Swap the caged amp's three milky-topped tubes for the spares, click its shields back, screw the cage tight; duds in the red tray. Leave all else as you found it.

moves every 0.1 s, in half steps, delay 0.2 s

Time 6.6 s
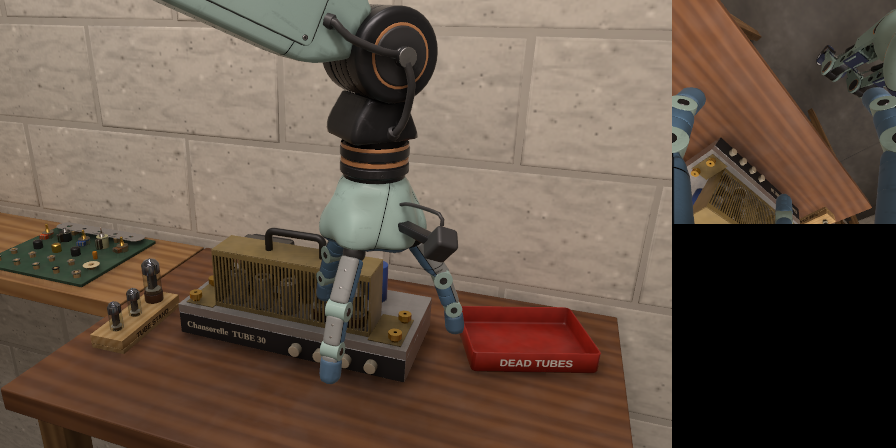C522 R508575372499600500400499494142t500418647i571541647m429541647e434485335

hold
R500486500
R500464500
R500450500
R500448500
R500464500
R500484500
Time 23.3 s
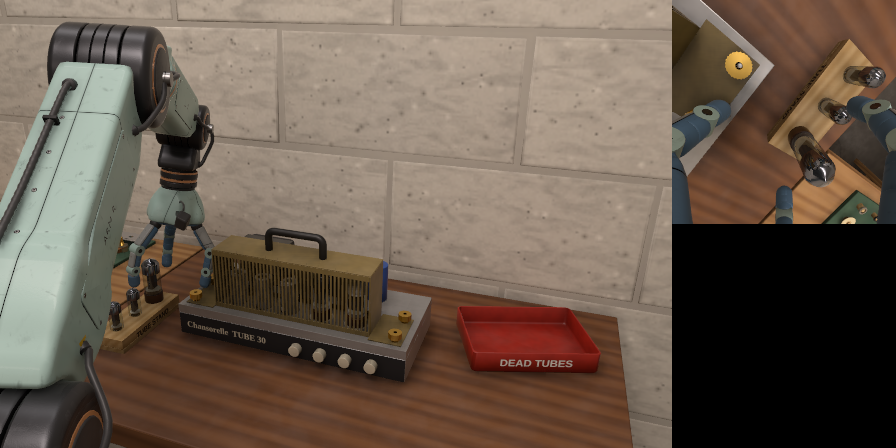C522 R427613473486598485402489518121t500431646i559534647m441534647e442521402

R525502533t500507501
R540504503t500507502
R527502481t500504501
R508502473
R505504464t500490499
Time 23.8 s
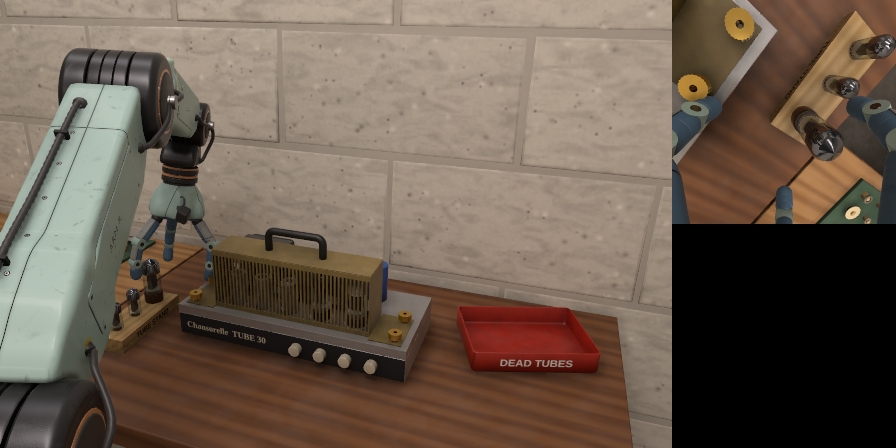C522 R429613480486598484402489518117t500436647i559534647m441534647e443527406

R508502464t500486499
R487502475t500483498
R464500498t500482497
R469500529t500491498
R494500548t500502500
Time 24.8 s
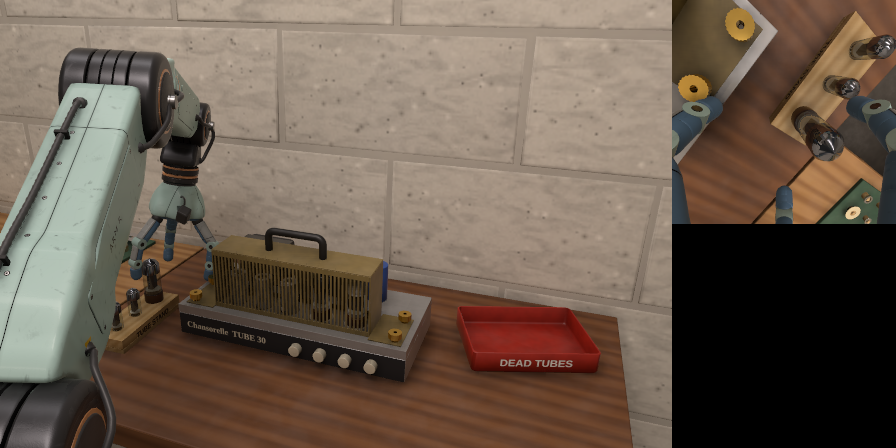C522 R429613480486598485402489517115t500439647i559534647m441534647e443526405

R508502461t500486498
R487502475t500482498
R464502498t500482497
R471502530
R496500550t500502500
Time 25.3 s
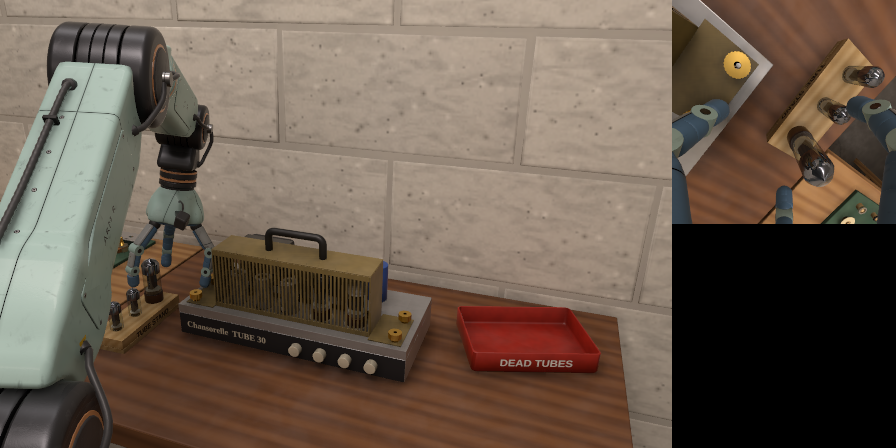C522 R428613473486598485402489517119t500434647i559534647m441534647e443521402

R526502531t500506501
R540502501t500506501
R524500482t500503501
R507502471
R506502463t500491499
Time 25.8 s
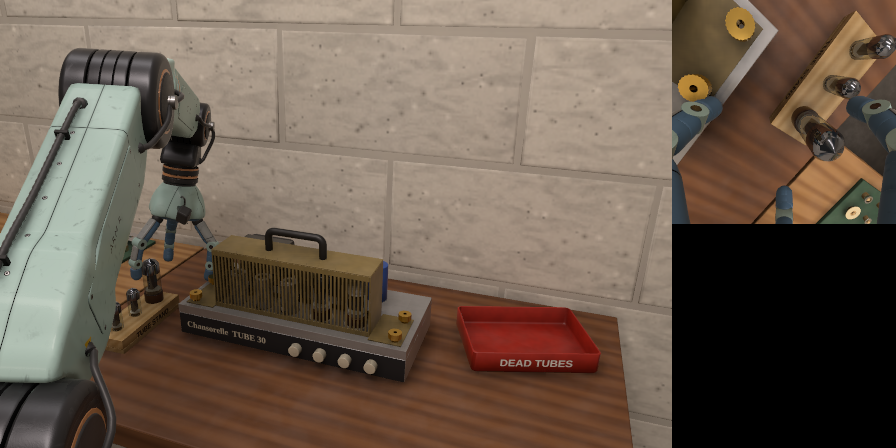C522 R429613480486598484402489518117t500436647i559534647m441534647e443527406

R509502463t500487499
R489502477t500483498
R463500496t500482497
R469502520t500492498
R489500536t500502500
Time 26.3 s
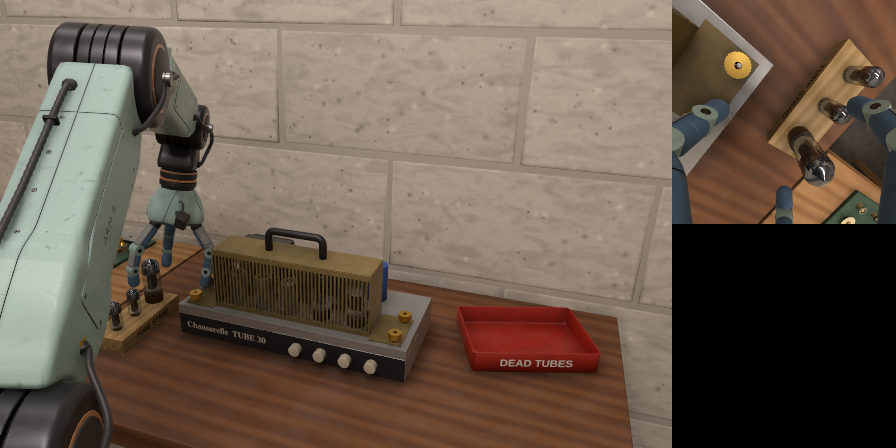C522 R428613473486598485402489518119t500433647i559534647m441534647e443521402

R505500534t500506501
R506500524
R502500513
hold
hold
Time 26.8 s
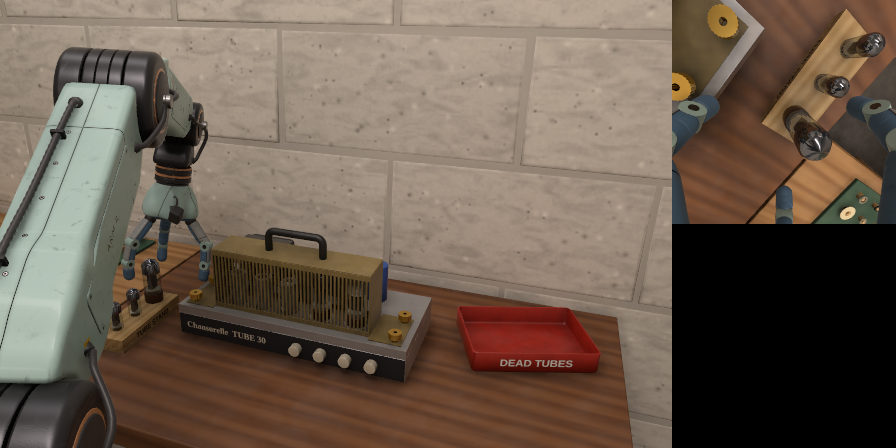C522 R425613480486598484402489518121t500431646i559534647m441534647e441528407

hold
R501482496500510500500
R501470493500522500500
R504480490501538501500
R505500491501554501500
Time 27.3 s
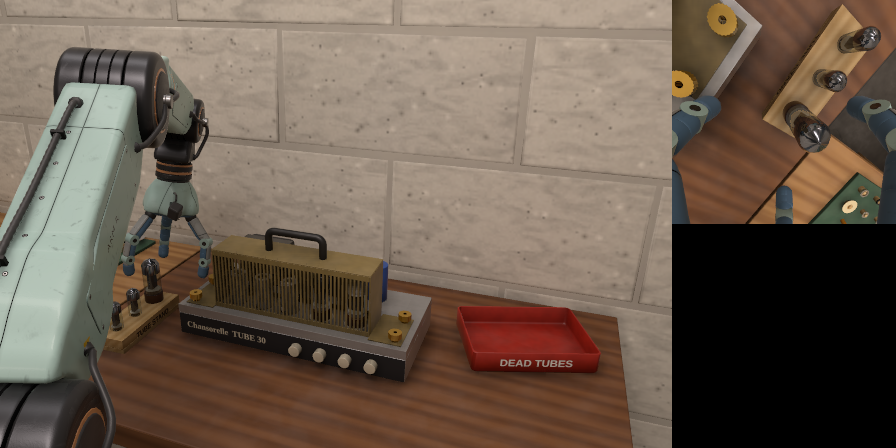C522 R425610480485598485403489523120t500431646i559534647m441534647e441527406

R506512490501556501500
R505516488500548500500
R504510493500528500500
R501502499500510500500
hold
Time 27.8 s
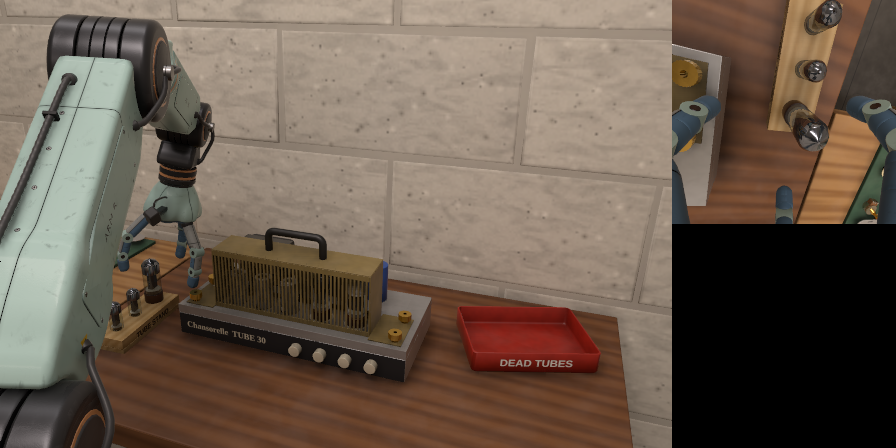C522 R426611478480598494423488563120t500432646i559534647m441534647e444518400

hold
R499506499
R501510496
R516510482
R531506468
R522502460
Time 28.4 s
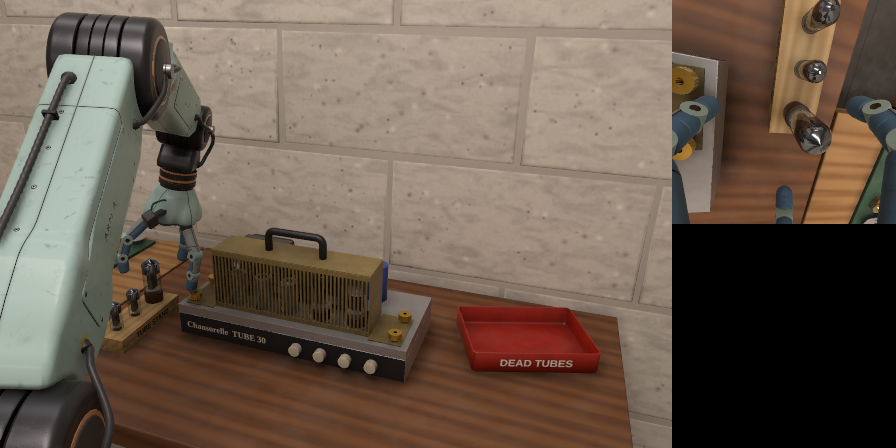C522 R426613477480598494423488563120t500432646i559534647m441534647e444518400

R503504457
R489504455t500484499
R484502461t500476498
R473502497t500473497
R463500539t500486497
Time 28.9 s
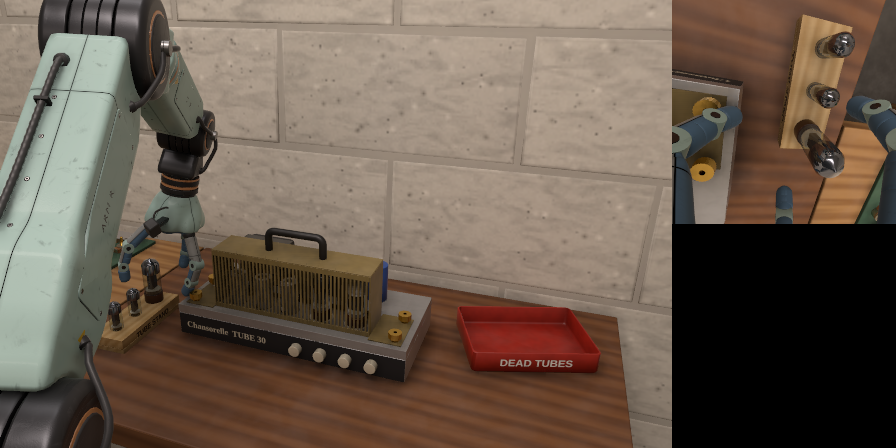C522 R428613470480598494423488562108t500449648i559534647m441534647e445512395

R485500556t500502500
R521500548t500507502
R543500514t500507502
R541502481
R515502471
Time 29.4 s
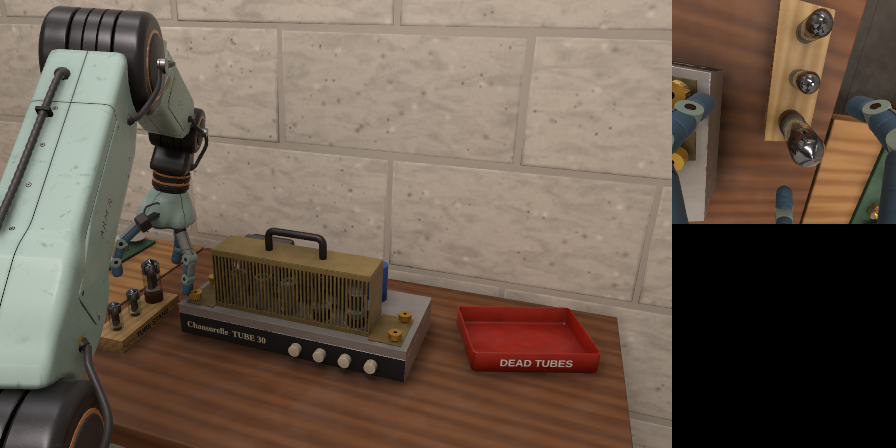C522 R425613477480598494423489563122t500428646i559534647m441534647e444518400

R491502471t500496499
R484504464t500491498
R485502460t500486498
R475502483t500481498
R464500516t500479497
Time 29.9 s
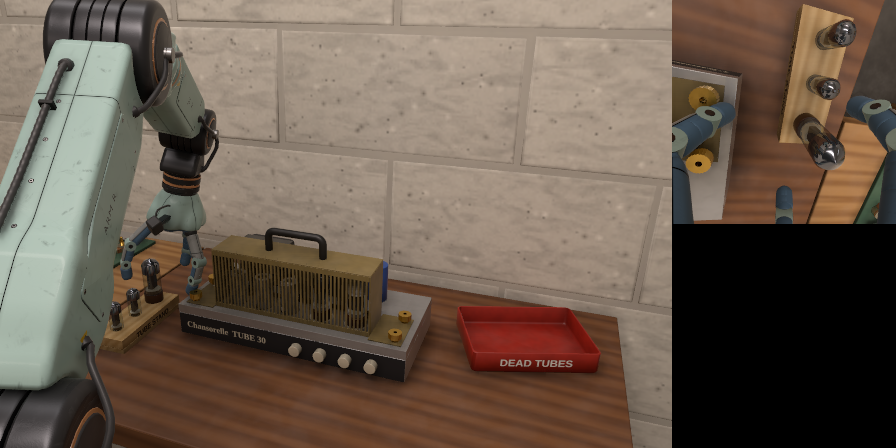C522 R428613471480598494422488562111t500446647i559534647m441534647e445512395

R488500543t500487497
R520502547t500502500
R539502516t500507502
R539502481
R515500471
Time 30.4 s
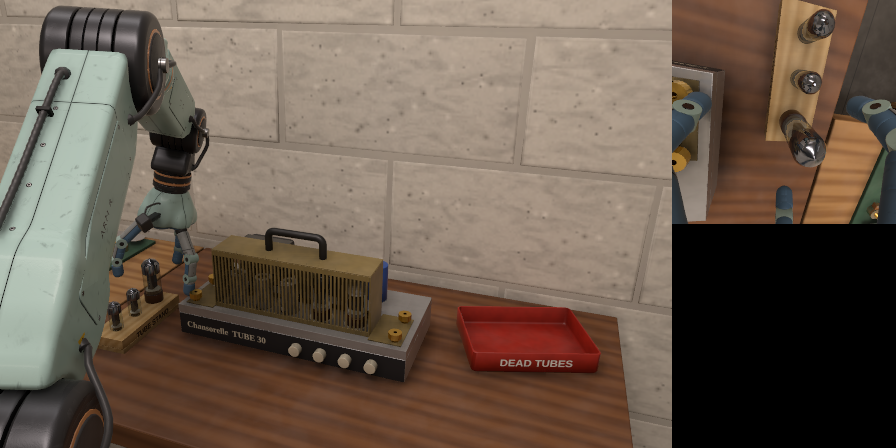C522 R425613477480598494423489563125t500425645i559534647m441534647e444518400

R493502469
R485504463t500491499
R486504461t500486498
R472502483t500481497
R464500516t500479496
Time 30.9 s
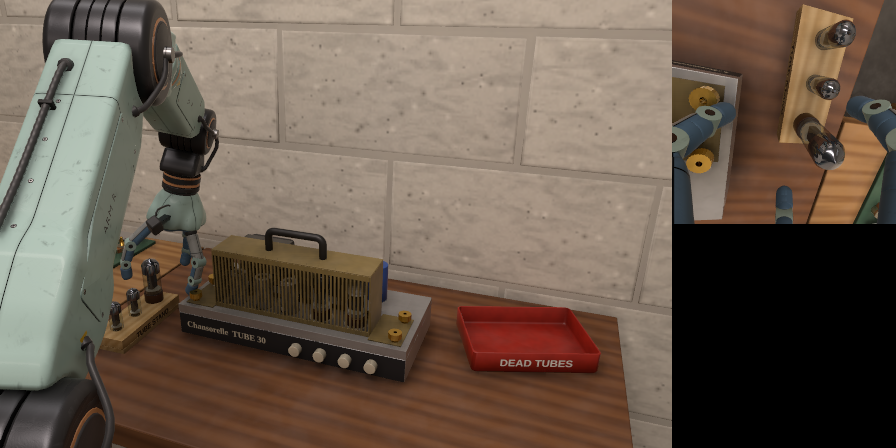C522 R428613472480598494422488562111t500446648i559534647m441534647e445513396

R488500543
R521502546t500502501
R539502513t500506502
R539502481t500506502
R515502471
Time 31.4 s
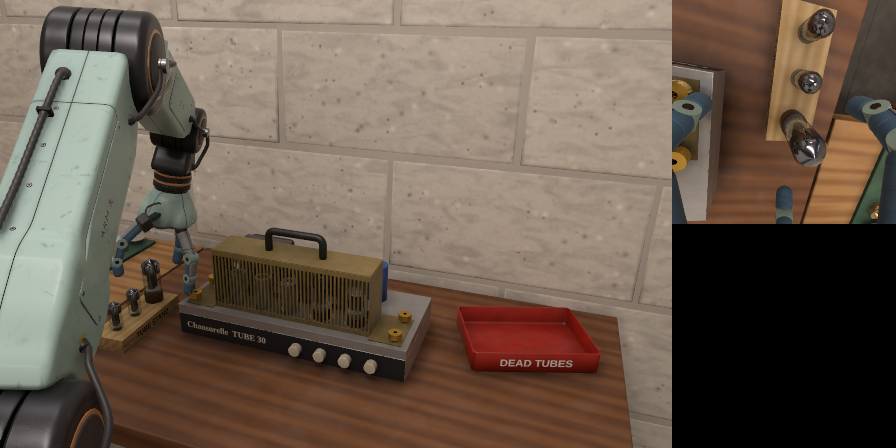C522 R426613477480598494423489563124t500426645i559534647m441534647e444518400

R493502472
R484504464t500490499
R485504460t500486498
R473502482t500481497
R464500513t500478496
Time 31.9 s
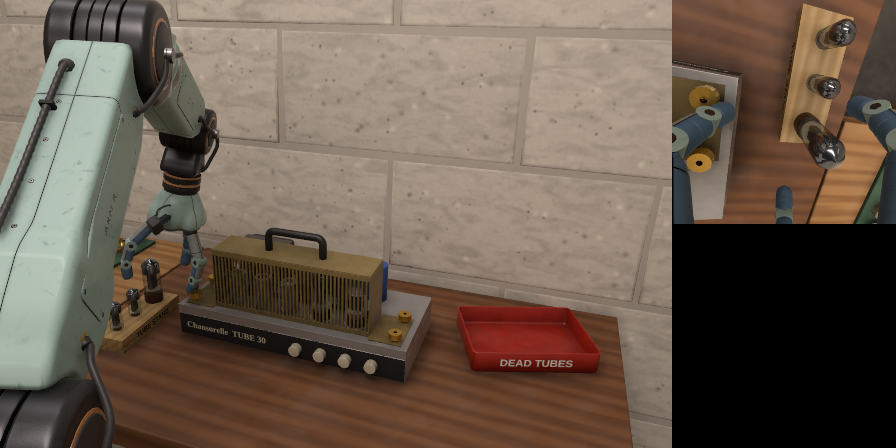C522 R428613471480598494422488562110t500446648i559534647m441534647e445513395

R487500542t500486497
R523502547t500501500
R539502516t500507502
R539502481
R514502469t500504501
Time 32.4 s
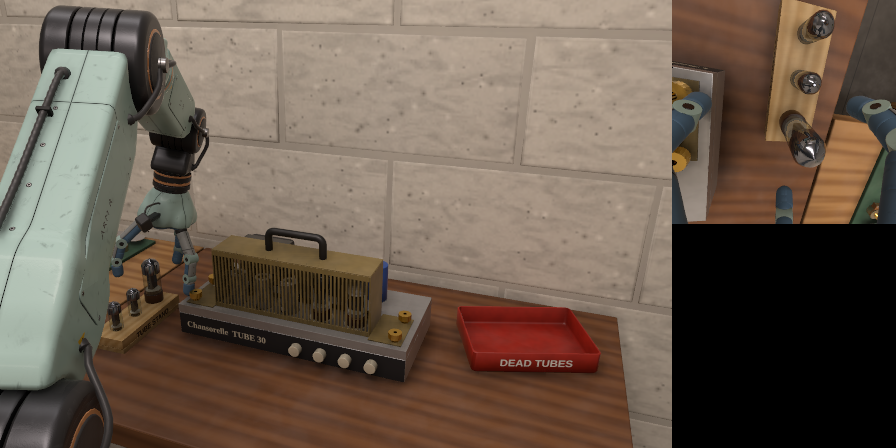C522 R426613477480598494423489563125t500425645i559534647m441534647e444518400

R493504472
R484504464t500491499
R485502460t500486498
R473502482t500481498
R465502515t500479497
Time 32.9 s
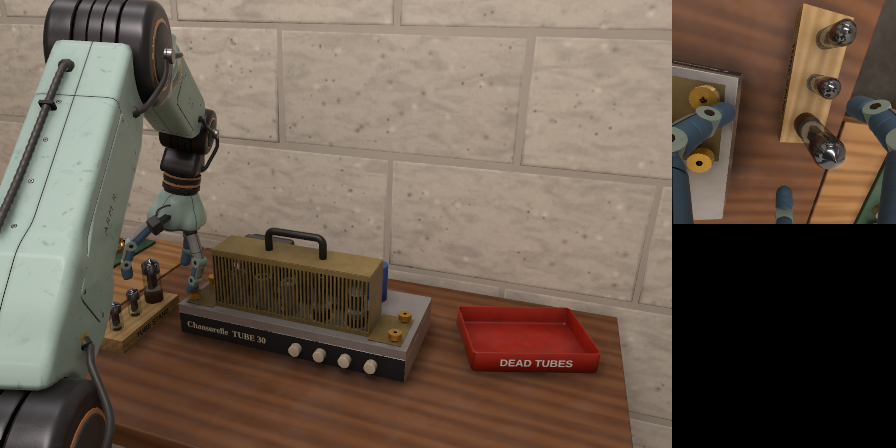C522 R428613471481598494422488562110t500446648i559534647m441534647e445513395

R488500543t500486497
R520502547t500501500
R539502516t500506501
R539502481t500507502
R514500469t500504501
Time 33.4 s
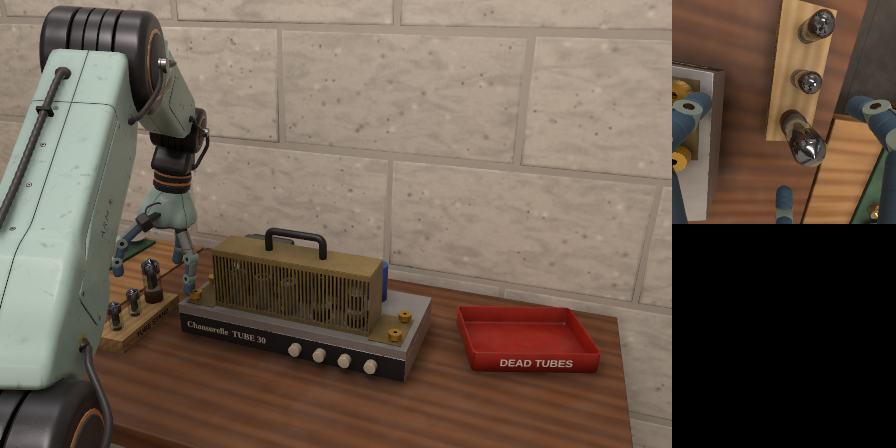C522 R426613477480598494423489563125t500425645i559534647m441534647e444518400

R493502469
R484504464t500492499
R485504460t500486498
R472502480t500481498
R462502512t500478497
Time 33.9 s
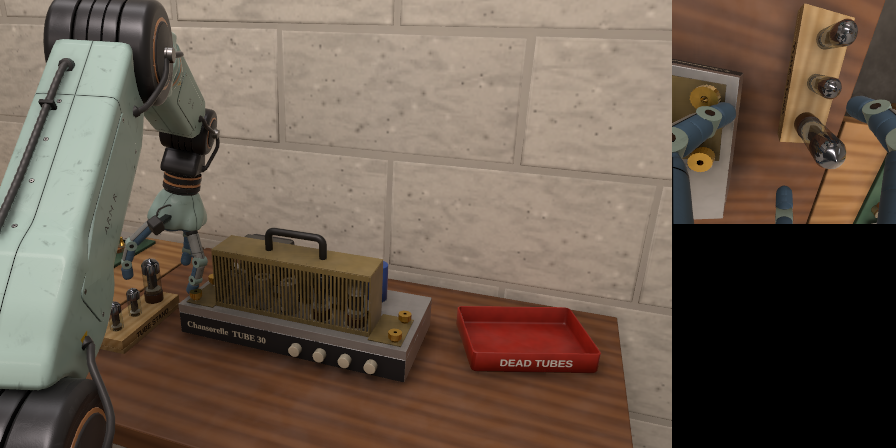C522 R429613473481598495422488562111t500446648i559534647m441534647e445514396

R482500535
R508502539t500501500
R520500529t500506501
R517500517t500506501
R508500509
